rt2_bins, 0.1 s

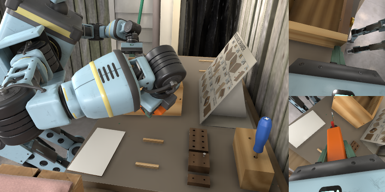R 400 -464 202, 7 59 -80, 81 44 39, 42. L 436 143 102, -15 -59 -80, -97 26 0, 0. Base. Camera 242 -1042 551, 19 87 -46, 98 -22 0

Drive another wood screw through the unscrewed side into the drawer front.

0 117 131 126 139 138 118 180 128 128 128 128 128 128 255 128 128 128
